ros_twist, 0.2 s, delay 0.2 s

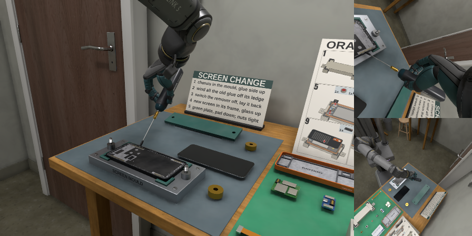R 555 241 118, 36 15 -92, -38 92 0, 21, tips 12 22 104, 20 55 105, 5 55 106. Base. Camera 255 -271 286, 52 78 -34, 83 -55 2

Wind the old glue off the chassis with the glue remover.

twist: {linear: {x: -0.003, y: 0.011, z: 0.000}, angular: {x: 0.00, y: 0.00, z: 0.00}}
gripper: {position: 0.006}
thumb: {thumb_x: 0.000, thumb_y: 0.000, thumb_z: 0.000}
index: {index_x: 0.000, index_y: 0.000, index_z: 0.000}
middle: {middle_x: 0.000, middle_y: 0.000, middle_z: 0.000}
cmd_vel: {linear: {x: 0.000, y: 0.000}, angular: {z: 0.00}}
